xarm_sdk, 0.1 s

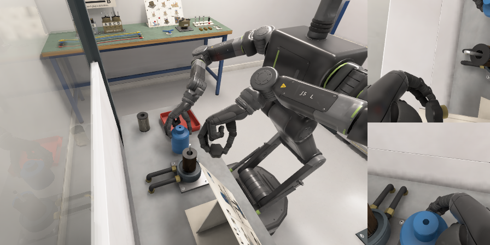R 484 -68 101, 6 55 -83, 99 -11 0, 73, tips 15 3 125, 24 91 126, 6 92 125, -10 43 56, -22 42 51. L 460 190 273, 29 46 -84, -84 54 0, 35, tips 15 -21 124, 24 -71 126, 7 -71 126, -10 -43 56, -22 -42 51. Base. Camera 680 515 709, -26 -70 -66, -94 34 0
right.set_servo_cartesian([484.4, -67.6, 101.2, -179.9, -33.4, 83.8])
right.set_gripper_position(650)
right.move_thumb(15.3, 3.0, 125.0)
right.move_index(23.8, 91.2, 125.7)
right.move_middle(5.9, 91.7, 125.3)
right.move_ring(-9.8, 42.6, 55.6)
right.move_little(-22.1, 42.2, 50.8)
left.set_servo_cartesian([460.3, 190.1, 272.9, -180.0, 33.1, -122.5])
left.set_gripper_position(312)
left.move_thumb(14.5, -20.7, 124.2)
left.move_index(23.9, -70.7, 125.5)
left.move_middle(6.6, -71.2, 125.6)
left.move_ring(-10.0, -43.2, 55.7)
left.move_little(-21.9, -42.0, 50.9)
base.move(0.0, 0.0, 0.0)

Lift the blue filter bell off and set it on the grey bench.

right.set_servo_cartesian([484.4, -67.7, 87.0, -180.1, -33.0, 83.9])
right.set_gripper_position(521)
right.move_thumb(18.3, 27.0, 124.0)
right.move_index(22.8, 79.2, 125.7)
right.move_middle(5.9, 78.7, 124.3)
right.move_ring(-10.0, 41.9, 56.0)
right.move_little(-21.6, 41.7, 51.2)
left.set_servo_cartesian([460.3, 190.1, 273.1, -180.0, 33.1, -122.5])
left.set_gripper_position(182)
left.move_thumb(17.9, -51.6, 114.2)
left.move_index(22.5, -55.7, 121.5)
left.move_middle(5.7, -54.2, 118.7)
left.move_ring(-10.1, -43.5, 55.6)
left.move_little(-21.6, -42.0, 50.8)
base.move(-0.2, -0.1, 0.0)
